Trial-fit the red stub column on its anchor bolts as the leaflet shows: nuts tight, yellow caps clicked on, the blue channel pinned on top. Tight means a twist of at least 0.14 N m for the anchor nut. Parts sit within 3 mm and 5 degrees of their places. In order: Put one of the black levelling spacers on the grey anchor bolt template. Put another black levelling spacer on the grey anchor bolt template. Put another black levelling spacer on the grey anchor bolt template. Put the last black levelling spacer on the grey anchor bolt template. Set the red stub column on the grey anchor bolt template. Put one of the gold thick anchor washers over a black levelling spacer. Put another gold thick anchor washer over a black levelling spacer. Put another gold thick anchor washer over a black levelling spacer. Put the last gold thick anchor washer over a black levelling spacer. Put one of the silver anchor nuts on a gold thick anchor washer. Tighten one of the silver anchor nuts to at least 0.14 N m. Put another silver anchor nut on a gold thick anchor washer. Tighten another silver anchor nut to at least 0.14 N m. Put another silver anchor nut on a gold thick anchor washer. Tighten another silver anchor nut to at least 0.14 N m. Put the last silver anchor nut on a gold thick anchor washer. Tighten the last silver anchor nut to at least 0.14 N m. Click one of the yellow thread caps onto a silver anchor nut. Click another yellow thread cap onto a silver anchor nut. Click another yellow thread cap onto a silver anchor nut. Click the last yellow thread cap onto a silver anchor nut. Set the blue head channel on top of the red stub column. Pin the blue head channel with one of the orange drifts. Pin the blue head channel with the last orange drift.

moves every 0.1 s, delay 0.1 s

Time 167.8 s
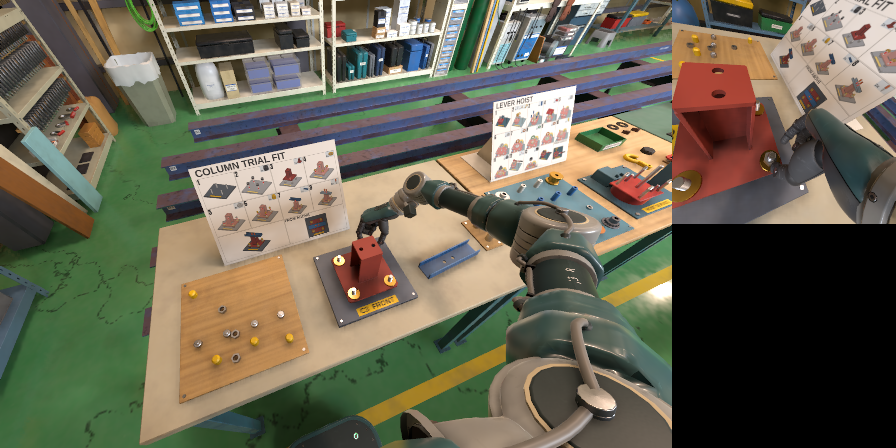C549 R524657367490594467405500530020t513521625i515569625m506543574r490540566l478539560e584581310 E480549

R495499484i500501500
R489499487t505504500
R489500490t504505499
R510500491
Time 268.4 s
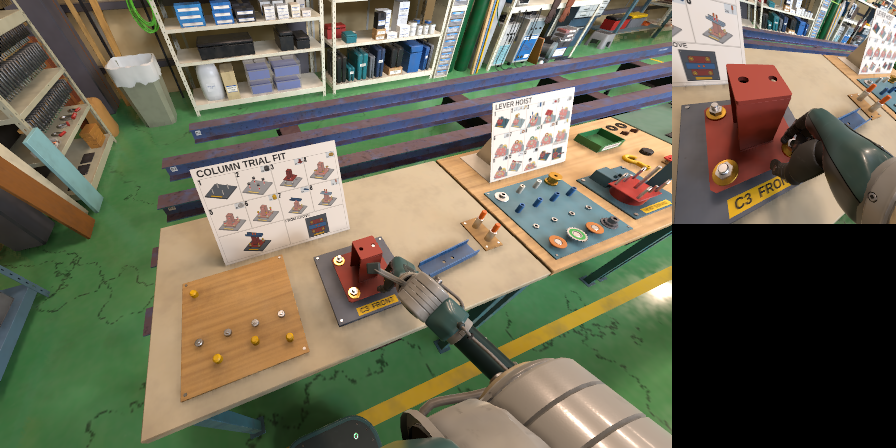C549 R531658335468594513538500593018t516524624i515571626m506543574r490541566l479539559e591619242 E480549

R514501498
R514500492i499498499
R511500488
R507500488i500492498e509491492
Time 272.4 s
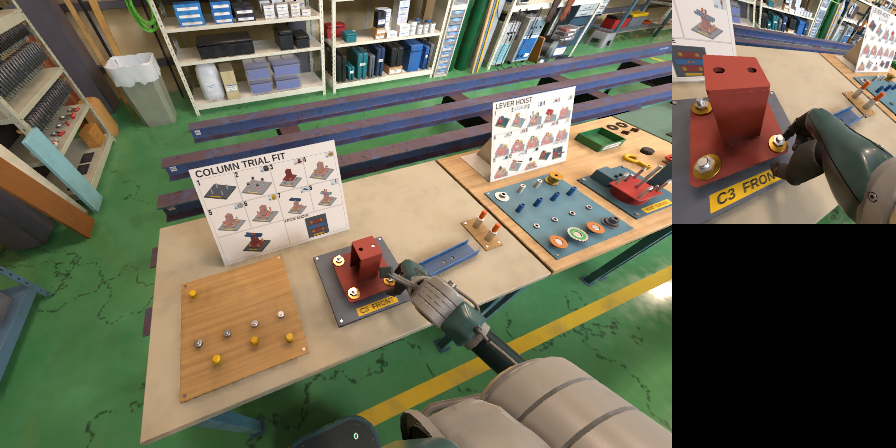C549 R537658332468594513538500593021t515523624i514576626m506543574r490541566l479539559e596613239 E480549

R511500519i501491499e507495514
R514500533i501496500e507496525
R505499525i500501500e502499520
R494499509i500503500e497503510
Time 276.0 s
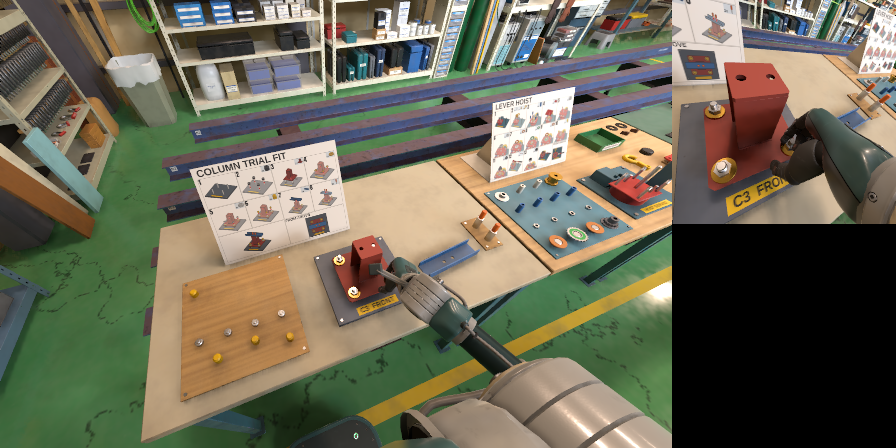C549 R532658335468594513538500593018t516524624i516569625m506543574r490541566l479539559e594616243 E480549

R515501493
R514501488i498499500
R509500487i499494499
R506499497i500491499
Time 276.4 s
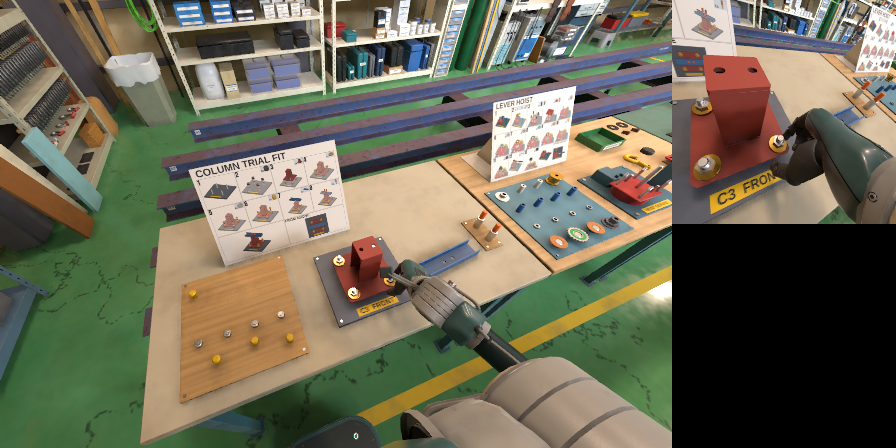C549 R538658332468594513538500593021t515523624i514577626m506543574r490541566l479539559e597612239 E480549

R511500519i500492499
R514500533i500497500e507494525
R505500525i500501500e503497521
R494499510
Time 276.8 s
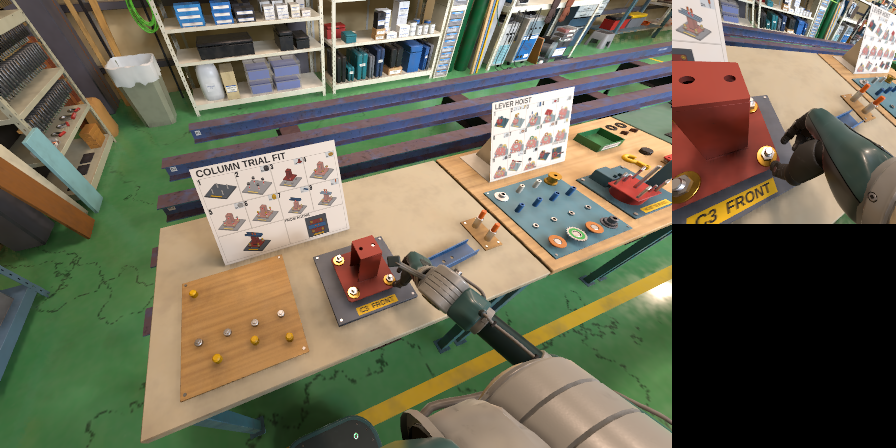C549 R542658341468594513538500593018t515523624i515569625m506543574r490541566l479539559e599610244 E480549

R487499500
R485499500
R485500505t506501500
R489500506t508503500
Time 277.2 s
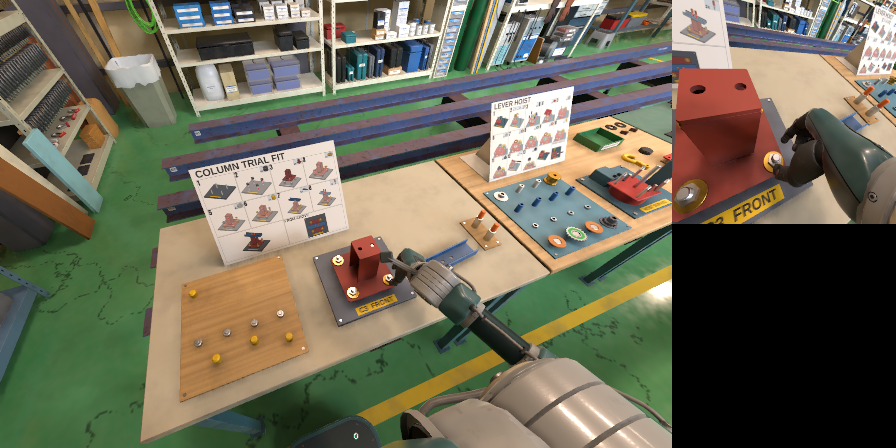C549 R538658342468594512538500593022t509519624i515571625m506543574r490541566l479539559e597613248 E480549

R495500494t509507500
R501500483t506509499
R502499486
R500499494t498500500
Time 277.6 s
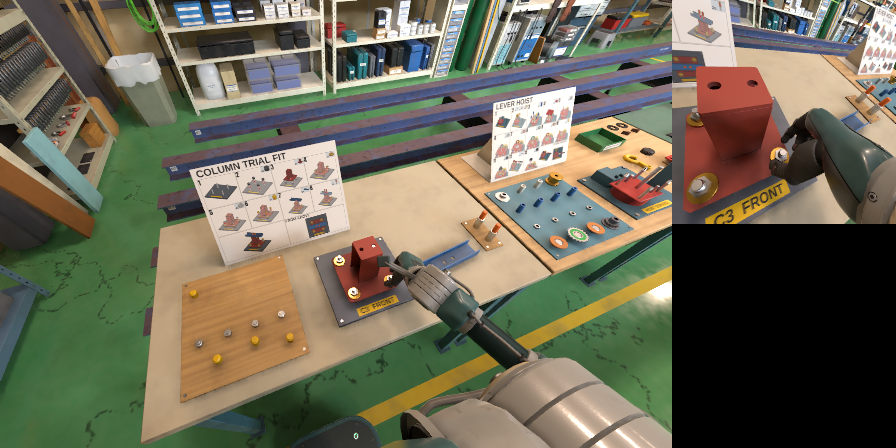C549 R537658339468594513538500593017t518525624i515571625m506543574r490541566l479539559e596613246 E480549

hold
Rt497498500
Rt498499500
hold
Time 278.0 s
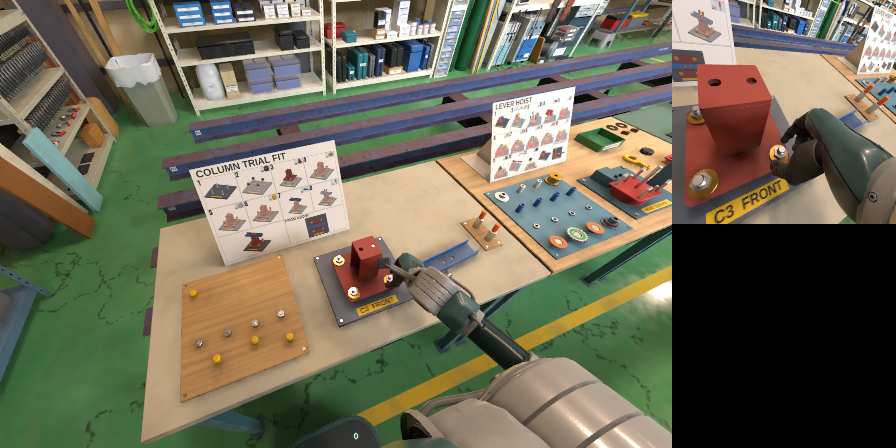C549 R537658338468594513538500593018t516524624i515571625m506543574r490541566l479539559e597613245 E480549

R492500495
R483500490e493507498
R487500491e497504497
R501500496i500498500e504496497
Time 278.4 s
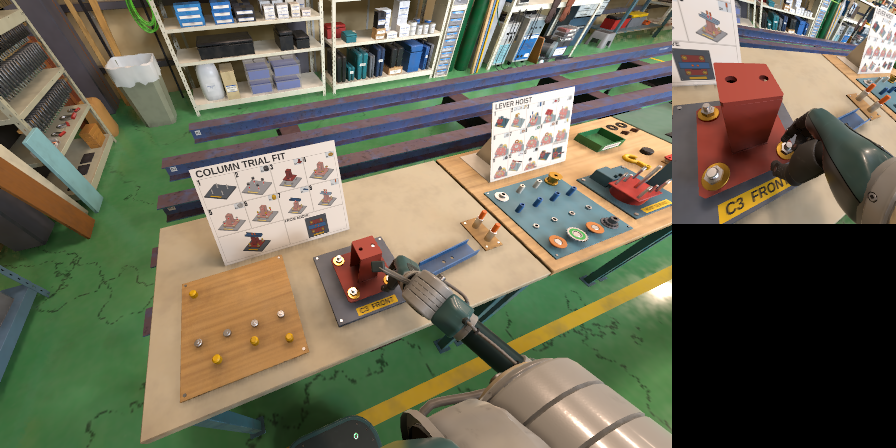C549 R533658336468594513538500593019t515524624i515572625m506543574r490541566l479539559e595615244 E480549

R510500497500501501500e509491494
R513500494i500497500e510490492
R511500489500500500500
R508500486i500494499
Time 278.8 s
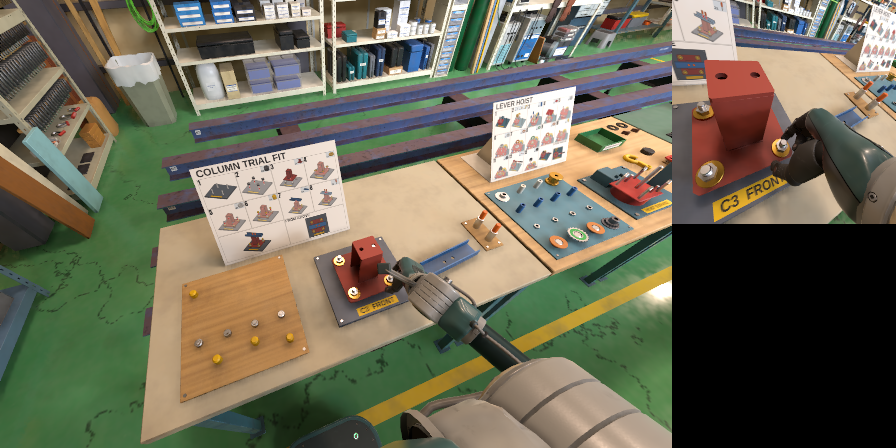C549 R537658335468594513539500592020t515523624i515575626m506543574r490541566l479539559e597613242 E480549

R508500502i500492499
R510499525i500492499
R505499528i500497499
R495499514i500501500
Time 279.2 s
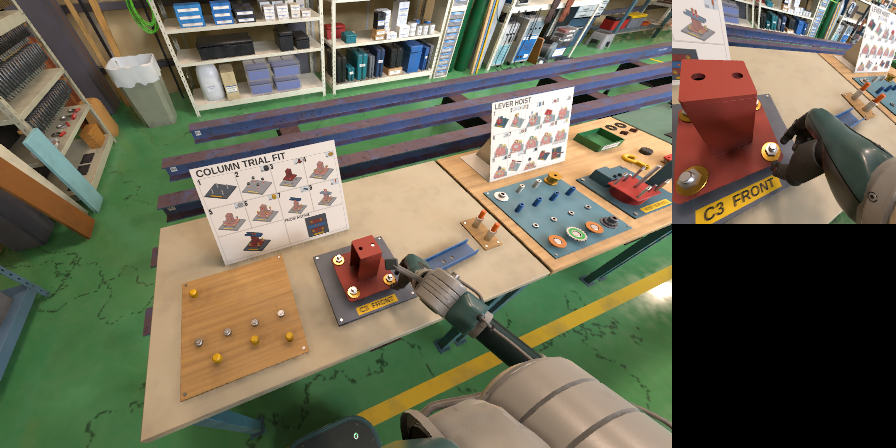C549 R541658340468594514538500592017t515523624i515568625m506543574r490541566l479539559e599611244 E480549

R488500503i500503500
R486500503t503504500
R489500508
R492500512t504505500
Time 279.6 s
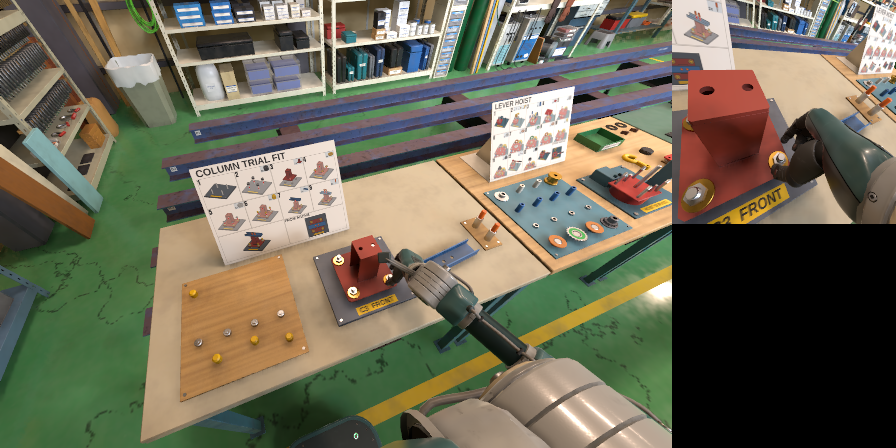C549 R536658342468594513538500592022t513520624i515570625m506543574r490541566l479539559e596613248 E480549

R491500497t504507500
R487500473e499501483
R492499469t500502500
R504498485t499499500
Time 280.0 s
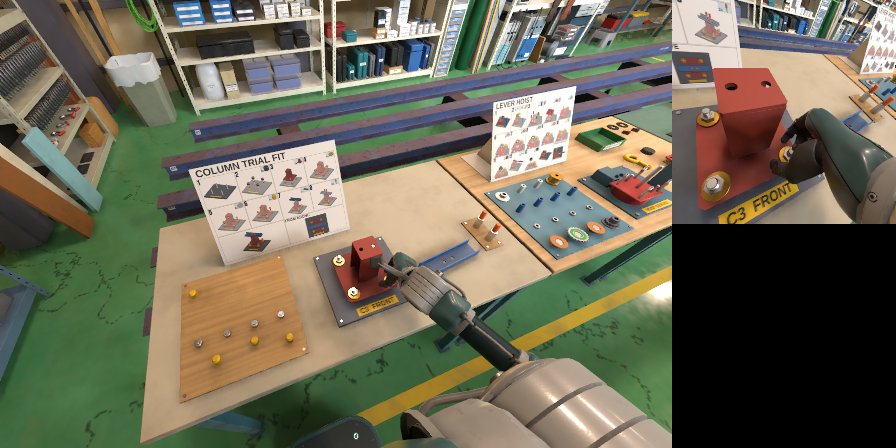C549 R532658337468594513538500592016t517526625i515570625m506543574r490541566l479539559e595615246 E480549

R511500496t498498500
R512501495i499497500
R510501490i499496500
R508501486i499494500
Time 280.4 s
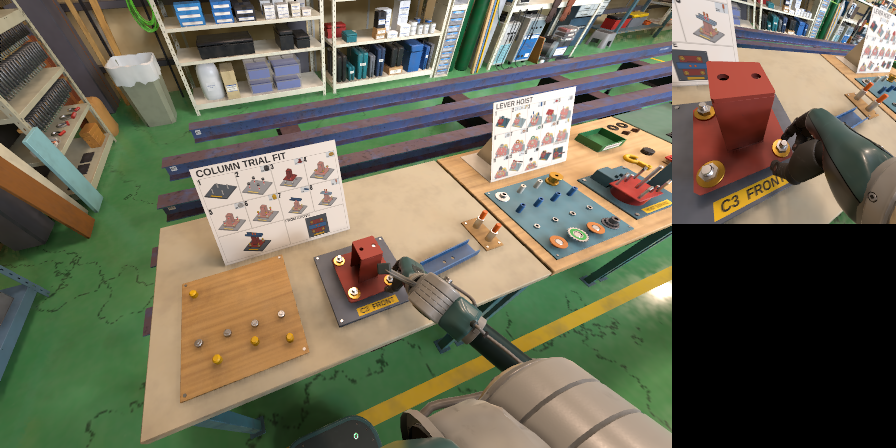C549 R537658335468594514538500592020t515524625i515575626m506543574r490541566l479539559e597612242 E480549

R508500501i500492499
R510500525i501492499
R506499529e503498524
R495499514i500501500e499501514
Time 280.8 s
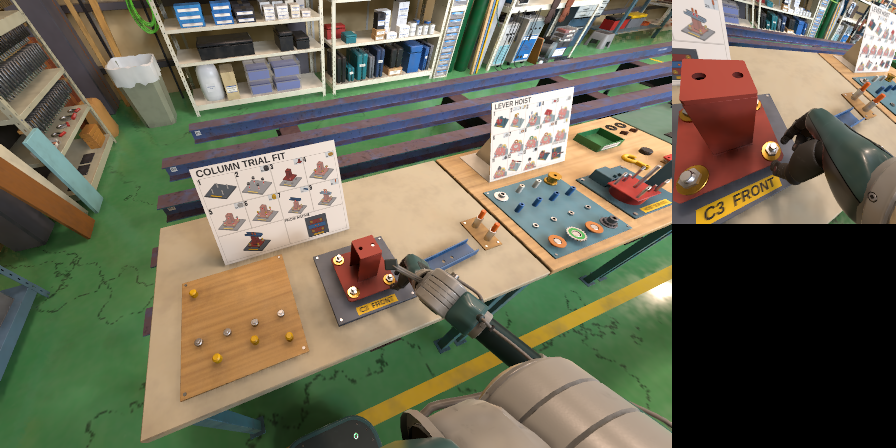C549 R541658340468594514538500592017t515524625i515568625m506543574r490541566l479539559e599610244 E480549

R488500503
R486500503i500502500
R491499498t504504499
R497499490t505506499
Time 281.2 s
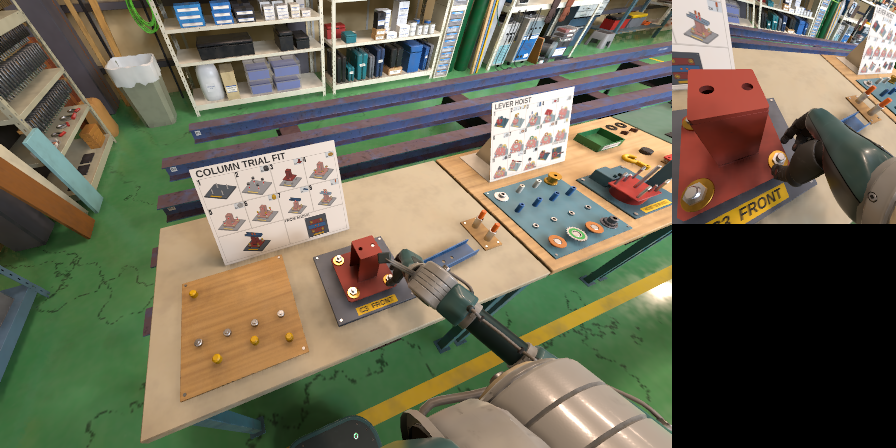C549 R537658342468594513538500592022t512519625i515570625m506543574r490541566l479539559e597612249 E480549

R501500489500491500500t503505499
R501499495500477500500t500501500
R500499500500468500500t499499500e539445529
R499500502500467500500
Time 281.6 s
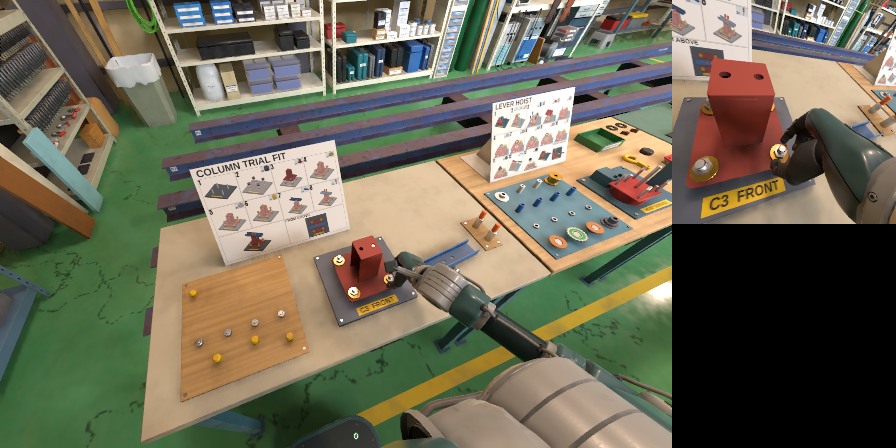C549 R537658339466594506517500599017t516525624i515570625m506543574r490541566l479539559e603606249 E480549

R498500502500468501500
R497500501500470501500
R500500501500477500500
R502501501500489500500
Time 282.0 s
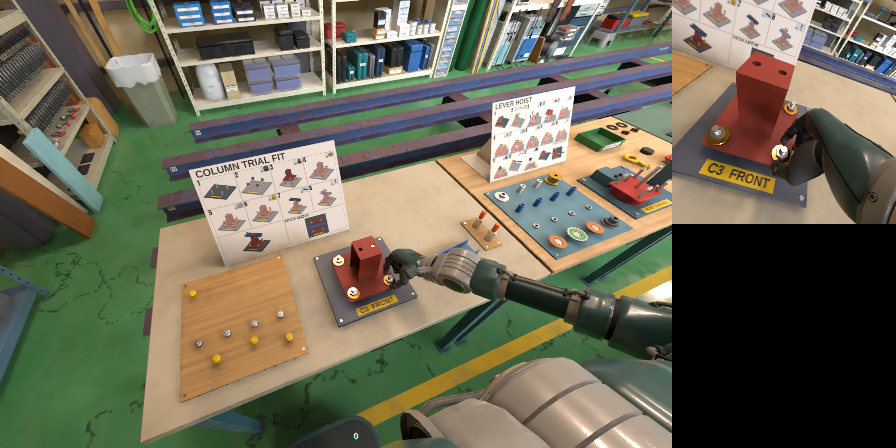C549 R536659338467594490471500596018t515524624i515570625m506543574r490541566l479539559e614581267 E480549

hold
hold
hold
hold
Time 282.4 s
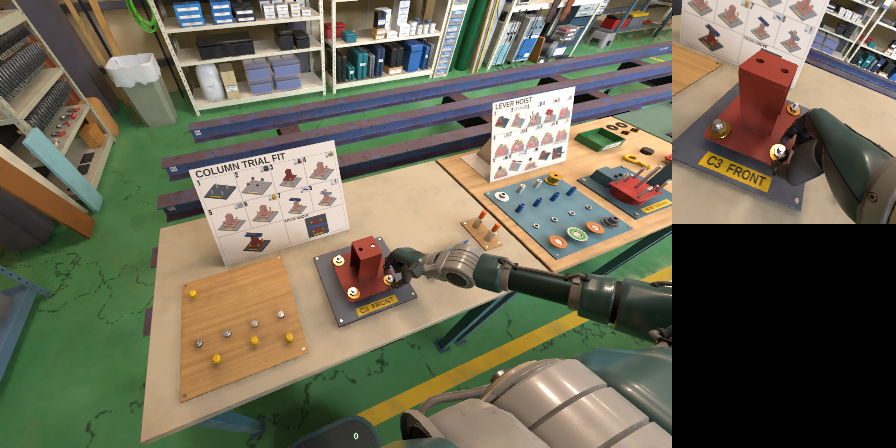C549 R536659339467594488466500594018t515524624i515570625m506543574r490541566l479539559e614575272 E480549

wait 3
R499499498
hold
hold
Rt500501500i500499500
Rt500506500i500493500
Rt500511500i500489500
Ri500490500
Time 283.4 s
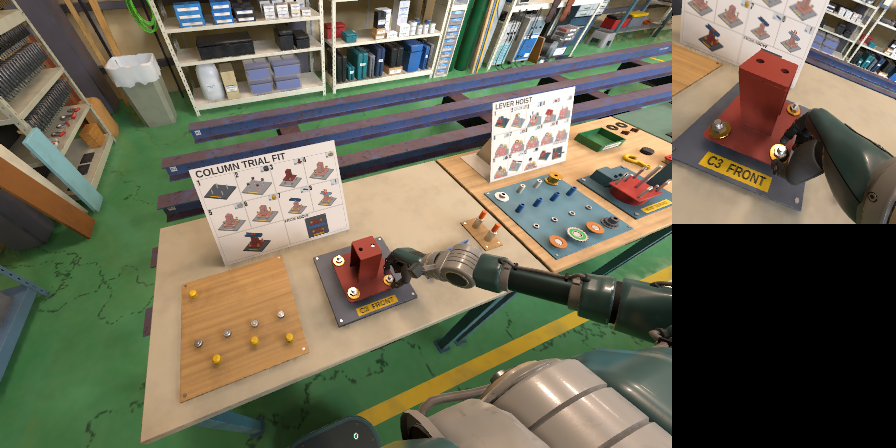C549 R536659338467594488466500594013t515527624i516566625m506543574r490541566l479539559e614575272 E480549

Rt500505499i500494498
R499500498t501517494i503483493m500500498r500500497l500501498
Rt503529487i506471486m500500497l501500497
Rt502524490i504475489m500500497r500500497l501500497
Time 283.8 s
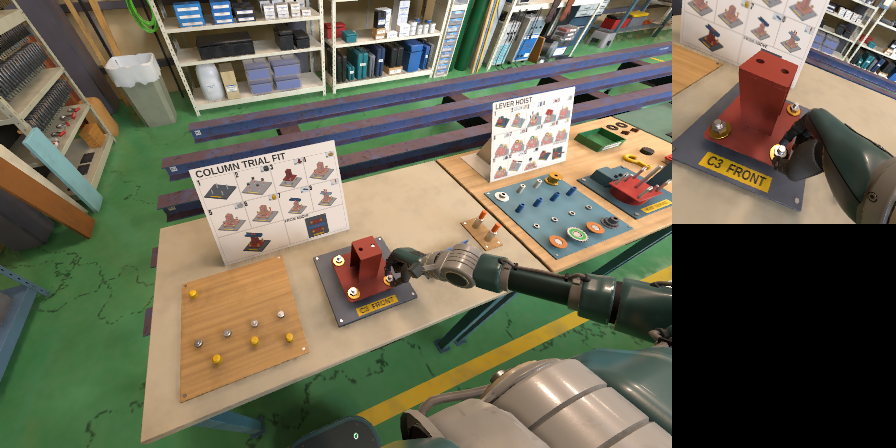C549 R536659339467594488466500594007t515531624i515563625m506543573r490541564l479539558e614575272 E480549

R499500498500501500500t501516495i503483494m500500497r500500497l501501497
R497500497500510500500t501514495i498484494m500500497l501500498
R497500497500521499500t506516494i492486494m500500497r500500497l500500498
R500501496500528499500t507521492i499480491m500500497r500500497l500500498
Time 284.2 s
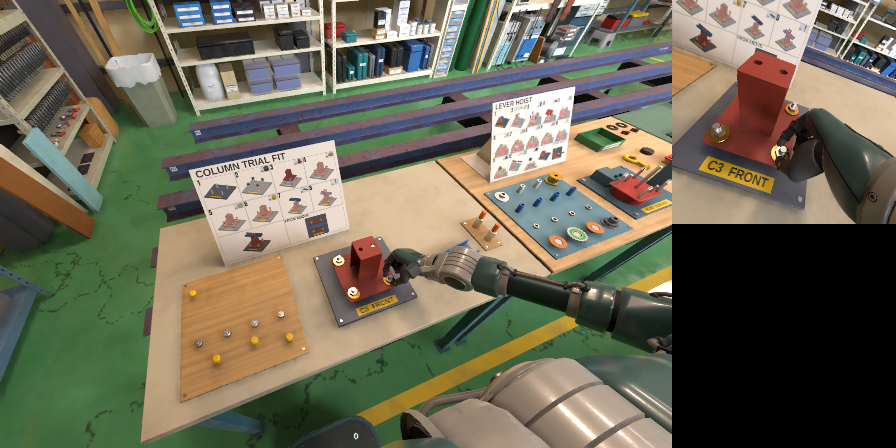C549 R536659338466594491476500597004t511532623i518560625m506543569r491540561l479540555e614578269 E480549

R501501496501531499500t508524491i502477490m500500497l500500498
R501501496500531499500t508527489i504473487m500500497r499501497l500501498
R500500496500531500500t507529487i503471485m500500497
R498500498500530500500l500501499e464545477
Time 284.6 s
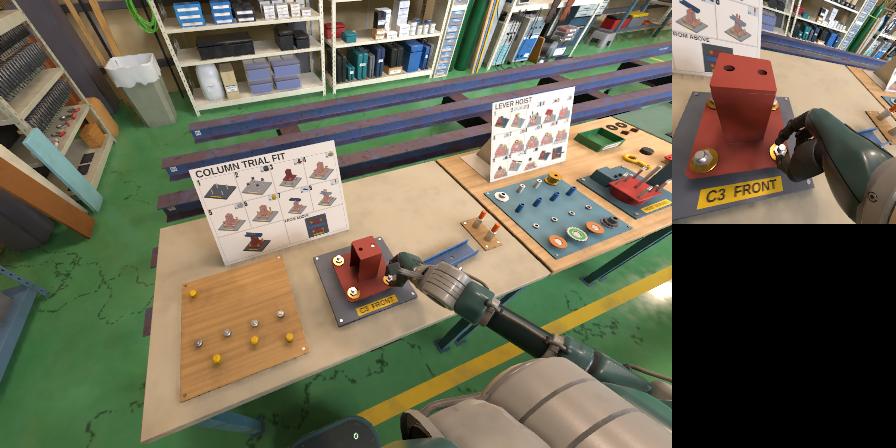C549 R536659338466594507520500598002t511535622i522560625m506543565r490541557l479540552e606601251 E480549

R499500497500530499500t510527488m500501498r500501499l500501499
R500500497500531499500
R500501497500530500500e459533493
R500500497500519500500m500501499r500502499
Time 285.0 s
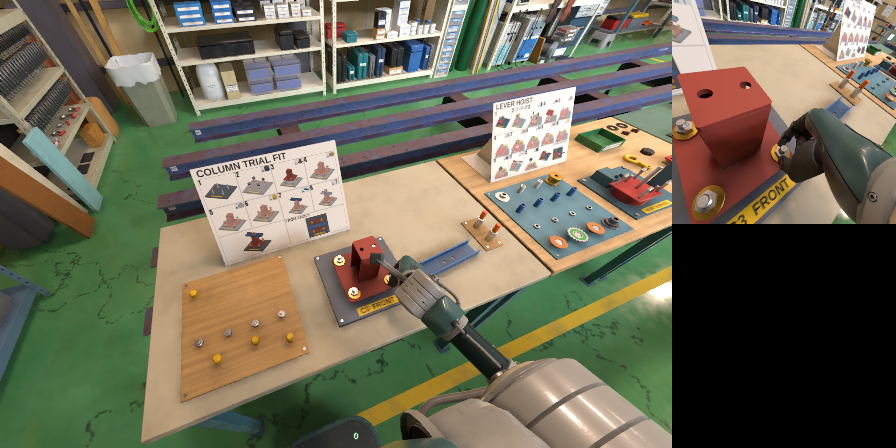C549 R537659338472594521561501580002t507535622i518560625m506544563r490542556l478541551e589620243 E480549

R500500497500507499500
R501500497500502499500
hold
Rt512521492i502475488
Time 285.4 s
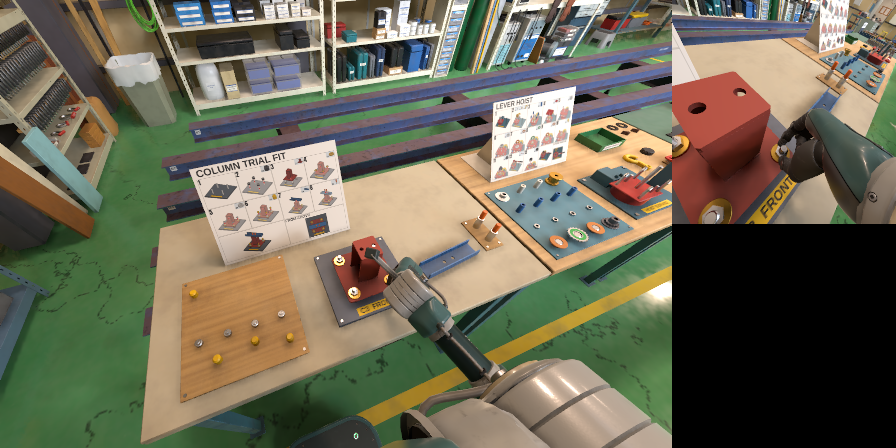C549 R537659338475594524569501572002t507535622i518560625m506545562r490543556l478541551e583625243 E480549

Rt504509498i500490497
Rt500499500i500501500
Rt500499500i500501500
Rt500498500i500501500
Rt500498500i500501500
Rt501494500i500504500m500500501r500499501l500500501
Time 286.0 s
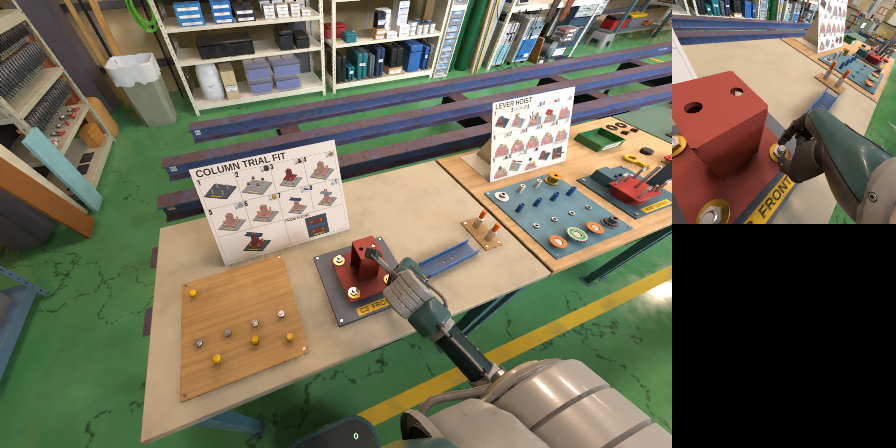C549 R537658338475594524570500572006t507533622i518563625m506545562r490543556l478541551e582625243 E480549

Rt504491501i498508500m500499505r500498504l500500503
Rt506492502i498510500m500498507r500499503l500499503
Rt505495502i497505500m500498508r500498506l501498505
Rt504498501i498500500m500500506r500499504l500499503
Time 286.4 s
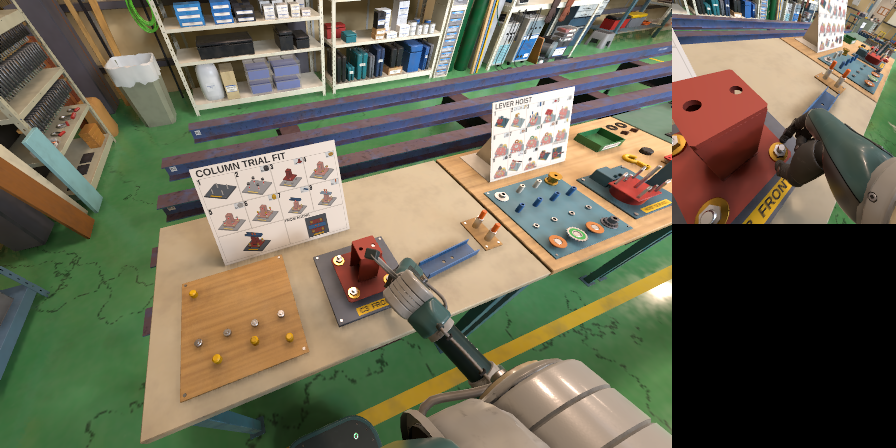C549 R537659338475594524570500572017t511525623i517571625m506544567r490542559l478541554e582625243 E480549

Rm500500505r500500504l500500503
Rm500500502r500500502l500500502
Rm500500502r500500502
Ri500499500r500500502
Rr500500502l501500501
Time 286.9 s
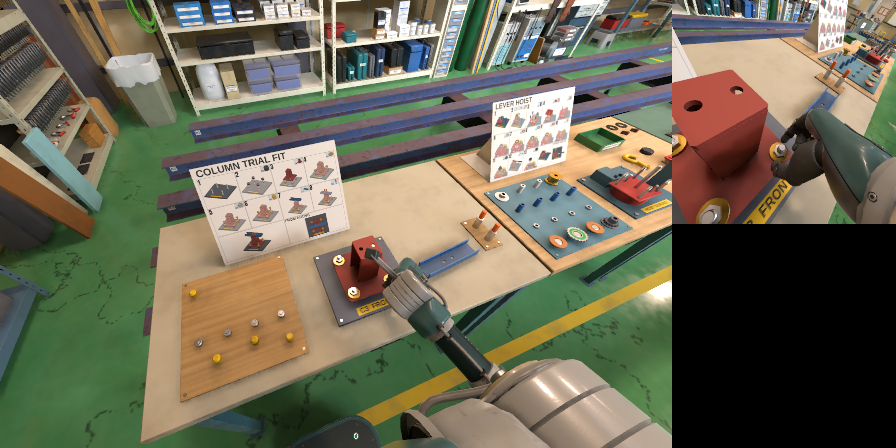C549 R537659338475594524569500572019t514523624i515571625m506543574r490541565l478540558e582625243 E480549

Rr500499501
R499500500
Rl500499501
R500500500
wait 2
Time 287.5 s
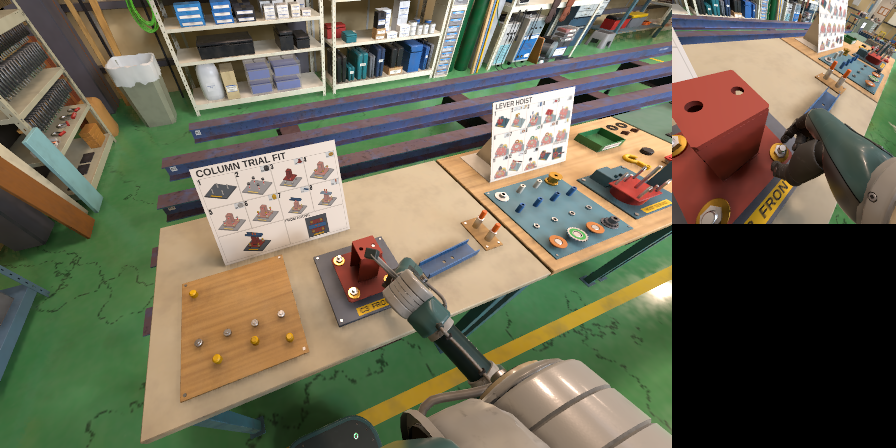C549 R537659338475594524569500572019t514523624i515571625m506543574r490540566l479539560e582625243 E480549

hold
R499480499500498499500
R499460500499495498500
R498452502498490497500e517488525
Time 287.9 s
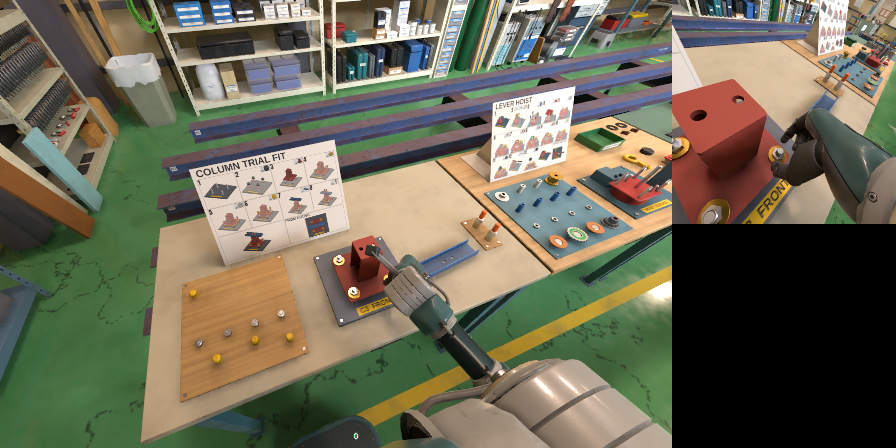C549 R537653338475594523568500573019t514523624i515571625m506543574r490540566l479539560e583624244 E480549

R497454503496485496500e520483531
R493457505496483495500e517483536
R488461507496483494500
R481468509496483493500
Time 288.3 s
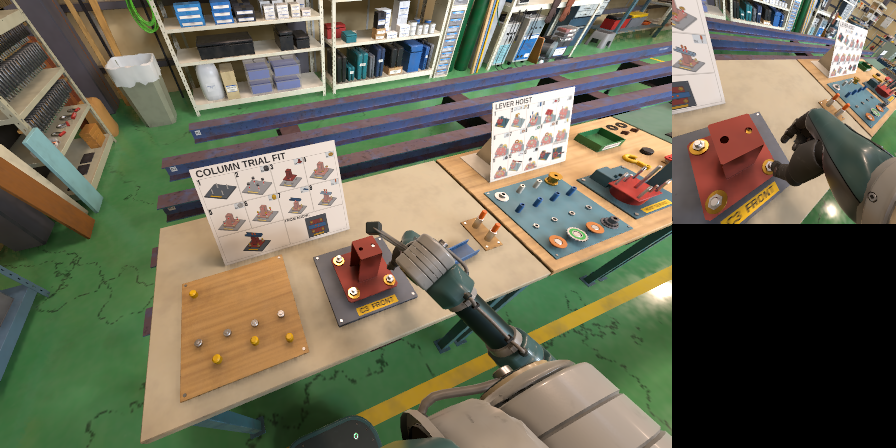C549 R535634340478597513550500586019t514523624i515571625m506543574r490540566l479539560e590619257 E480549

R476474511497483493500
R473480512497483492500
R471485511497484491500
R470490511498484491500
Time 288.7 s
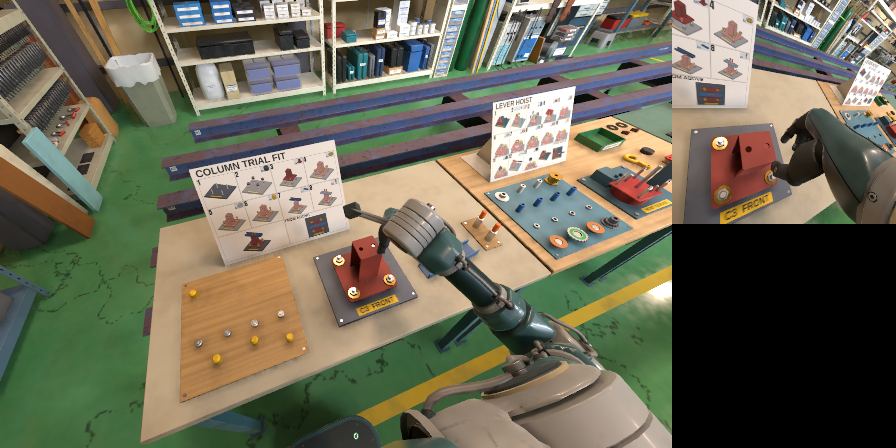C549 R525624344488599504527500596019t514523624i515571625m506543574r490540566l479539560e588615276 E480549

R470493510498484491500
R471496509499485490500
R472498508500485490500
R473501508500484490500
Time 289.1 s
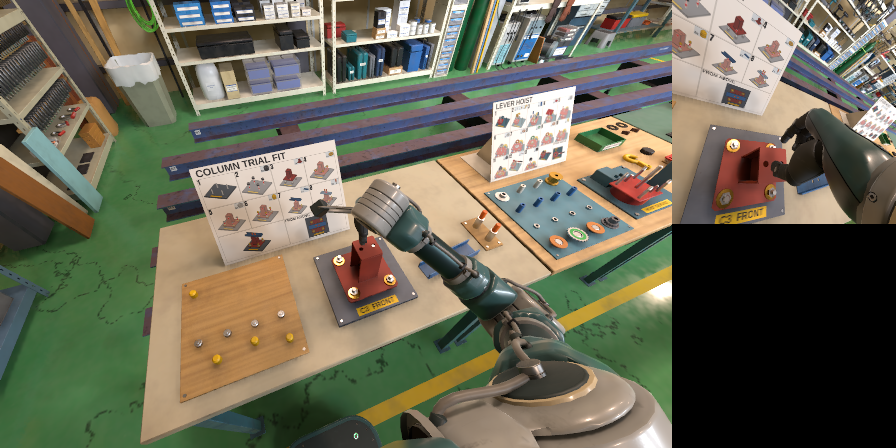C549 R513621349502600500504500600019t514523624i515571625m506543574r490540566l479539560e578612291 E480549

R474504507501484490500
R476508506502485490500
R479513505502485490500
R485518503502485491500
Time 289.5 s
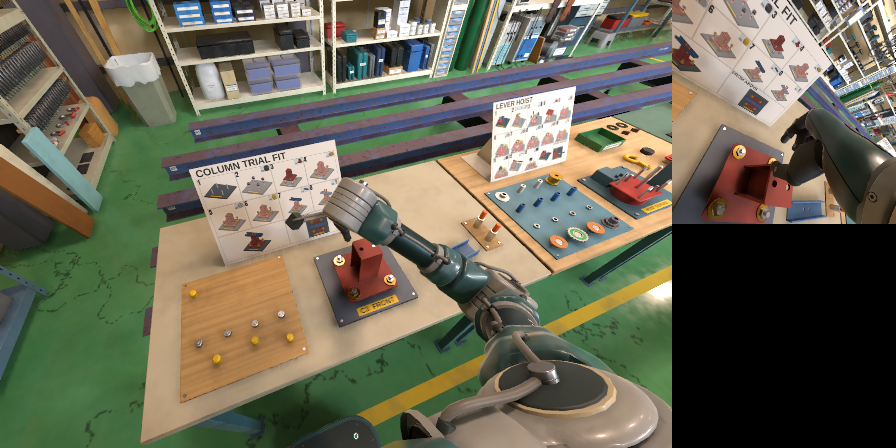C549 R503624353518598504480500598019t514523624i515571625m506543574r490540566l479539560e571611299 E480549

R491522501503484491500
R496524499504484491500
R498526498504484492500
R499527497505484492500
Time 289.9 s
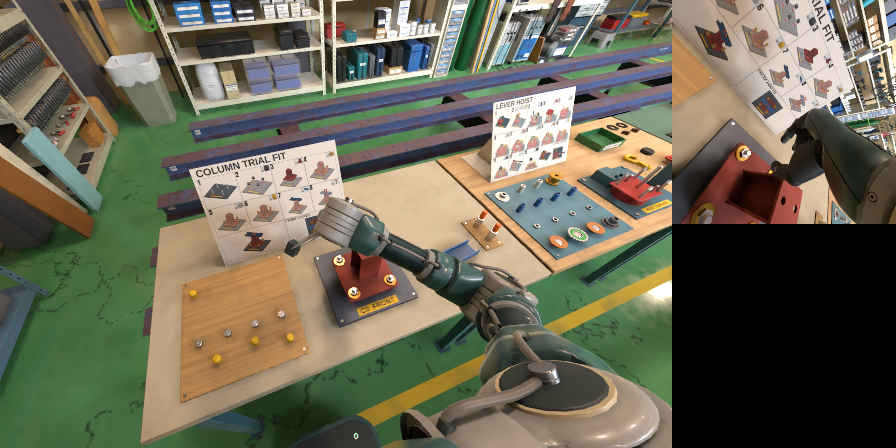C549 R500634354530595514457500590019t514523624i515571625m506543574r490540566l479539560e571610299 E480549

R500530497505484492500
R500534497505486493500e514498491
R500535497504488495500
R500522498502493498500
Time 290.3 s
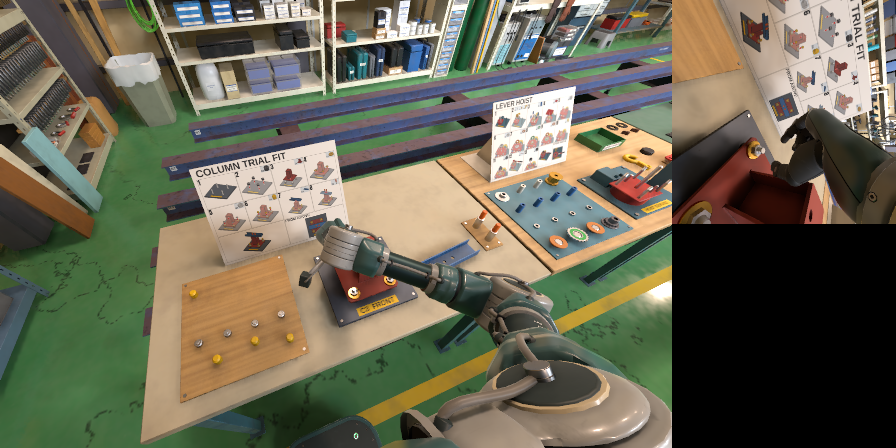C549 R500648354536589527438500579019t514523624i515571625m506543574r490540566l479539560e576610295 E480549

R499507498501498500500
R499500499
hold
R500500499
R499506499
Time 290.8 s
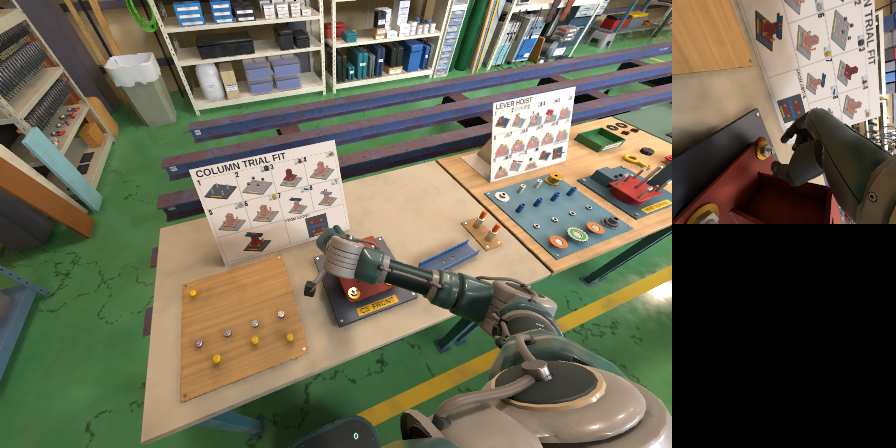C549 R500652354535589530435500576019t514523624i515571625m506543574r490540566l479539560e578611293 E480549

R499511499
R499512498
R500511498
R500508498
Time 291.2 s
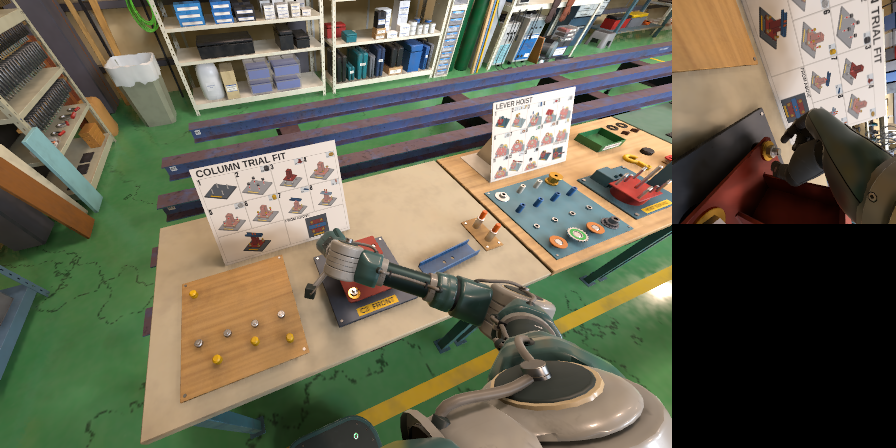C549 R500656354535589530435500576019t514523624i515571625m506543574r490540566l479539560e577612292 E480549

R499505499
R499503499
R499502499
hold
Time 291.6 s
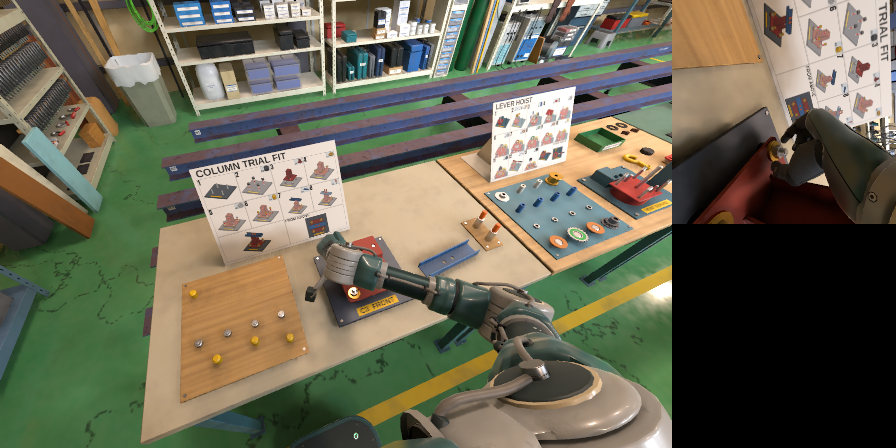C549 R500658354535589530436500576019t514523624i515571625m506543574r490540566l479539560e577613292 E480549

hold
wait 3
R500499498
hold
hold
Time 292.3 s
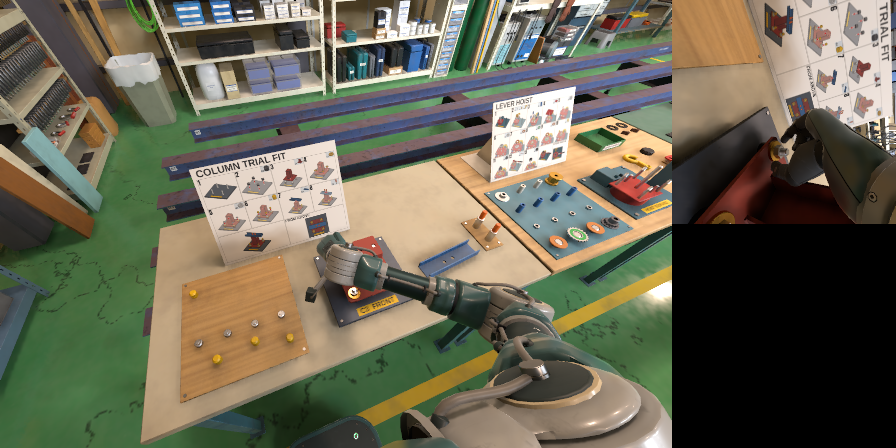C549 R500659354535589530435500576019t514523624i515571625m506543574r490540566l479539560e577613291 E480549

hold
Rt501505500i500495500
Rt500510500i500489500
Rt500511500i500488500
Rt500503499i500495499
Rt502513496i503486495m500500498r500501498l500501498
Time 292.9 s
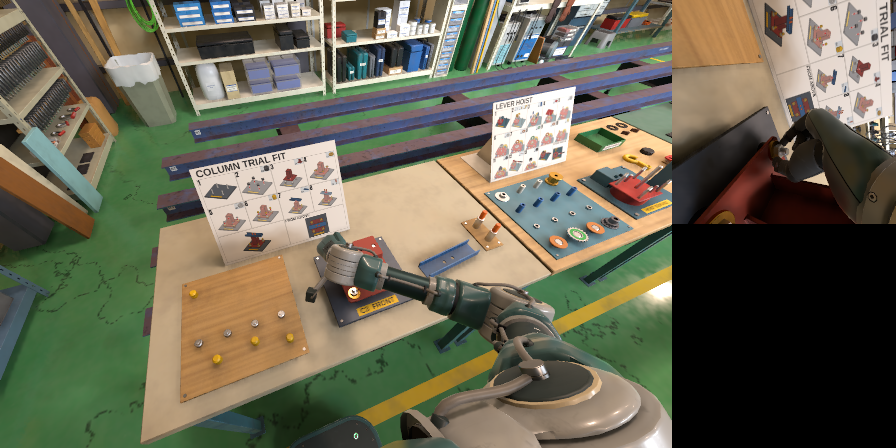C549 R500659354535589530435500576007t515531624i515563626m506543574r490540566l479539560e577613291 E480549

Rt503523491i504476490m500500497r500500497l501500497
Rt503528488i505471486m500500497r500500497l501500497
Rt503528488i506471486m500500497r500500497l501501497
R498499499500507499500t503530487i506469485m500500497r500500497l501500497
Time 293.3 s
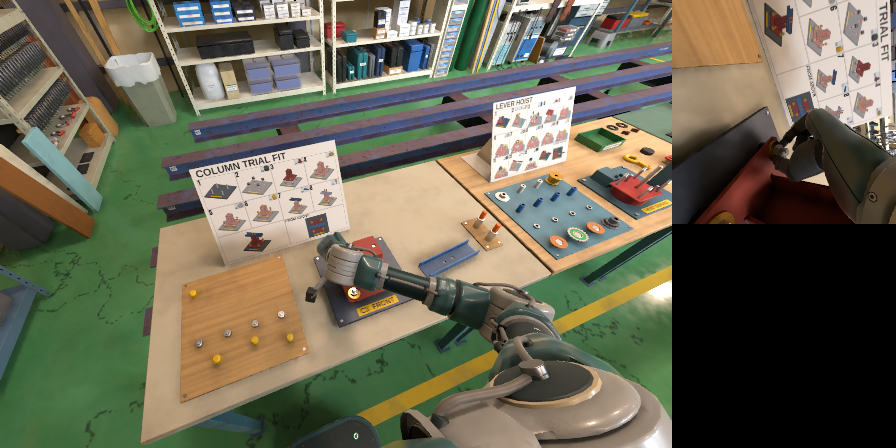C549 R500659354535589530435500576005t515533624i515562625m506543572r490540563l479539557e577613291 E480549

R498500500500519499500t503532486i506467483m500500497r500500497l500500498
R498499501500527500500m500500497r500500497l500500498
R498499501500530500500t506532486i506468484m500500497l500500498
R499499501500531499500t507528488i505472487m500500497r500501497l500501498
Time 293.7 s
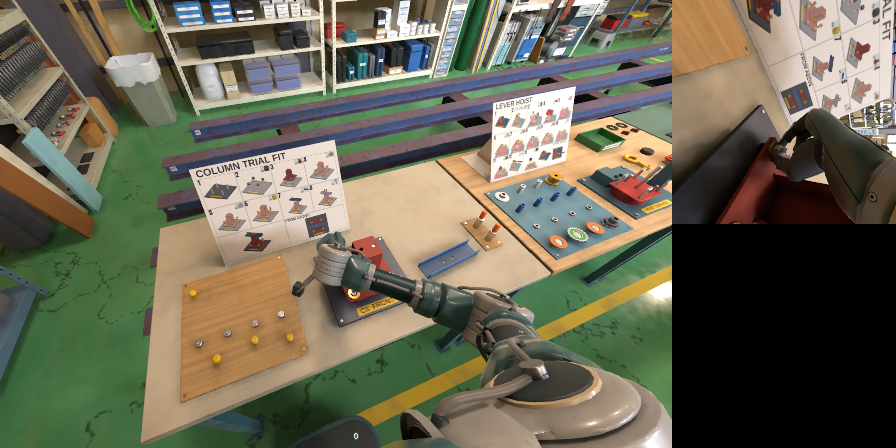C549 R500659354541589521455499589005t512533624i516561625m506544568r491540560l479539554e569618291 E480549

R499499501500531499500t507527489i504473488m500500497l500501498e462510506
R499499501500530499500t508527489i505474488m500500497
R500499501499530499500m500501498r499501499l500501499
R500500500499524499500
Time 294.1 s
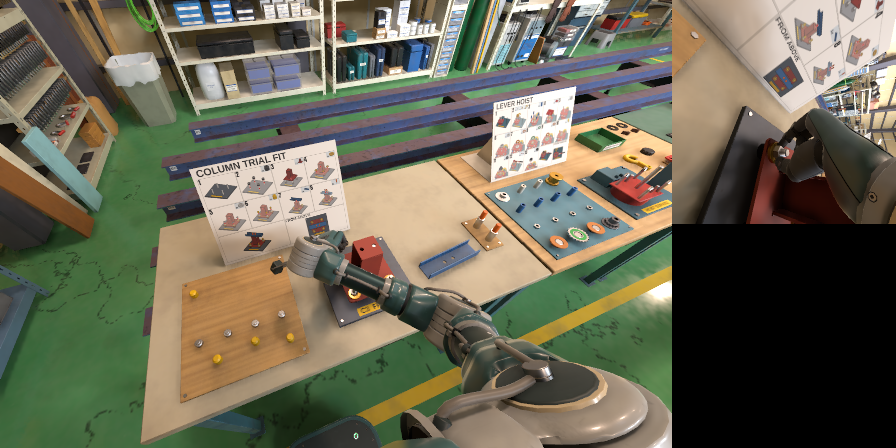C549 R500658354546589502498499600005t510533624i516561625m506544565r491541557l479540552e554623292 E480549

R501502498499512499500t513523491m500501499r499502499l500501499
Rt515524490i505475489
R501501497500501499500t515525489
hold
